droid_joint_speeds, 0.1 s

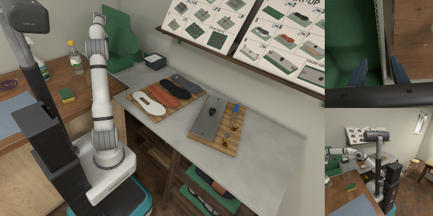R joints -55 34 59 12 70 -37, 421 592 132, 1 34 -94, -100 0 -1, 41. Torso joints 345. Base. Camera -182 -516 711, 57 46 -68, 68 -73 8

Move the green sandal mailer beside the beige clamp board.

[-0.03, 0.06, 0.17, 0.01, -0.23, -0.02, 0.73, 0.000, 0.000, 0.000, 0.00]
